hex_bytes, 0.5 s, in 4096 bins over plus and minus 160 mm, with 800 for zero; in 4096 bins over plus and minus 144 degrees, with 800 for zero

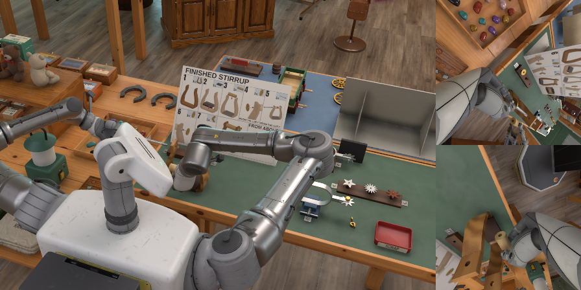R -93 1070 1181, -28 34 90, -15 91 -39, 7, tips 16 36 133, 17 69 135, 7 48 68, -11 47 60. L -262 1029 1305, 96 1 -26, -8 -94 -34, 0, tips 17 -40 133, 18 -62 135, 7 -48 68, -11 -47 60. Base. Camera 1183, 2 63 78, 100 -3 0

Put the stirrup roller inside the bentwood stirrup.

9056A09AB7F18007EEFFF80080080D800800800800800800800800800800800800800800800FFF800800800800800800800800800800800800800800800
